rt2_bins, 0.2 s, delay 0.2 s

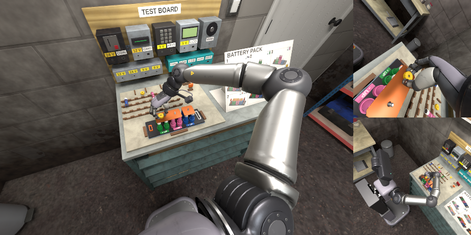R 468 -123 948, -2 -1 -100, 10 100 -1, 19, tips 13 24 104, 21 54 105, 5 57 106, -8 36 47. Base. Head -25 52. Camera 117 -34 1385, 56 -26 -79, -42 -91 0

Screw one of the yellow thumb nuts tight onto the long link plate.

0 128 128 128 128 129 192 179 128 128 128 128 128 128 128 128 128 128 128 128 128 128 128 128 128
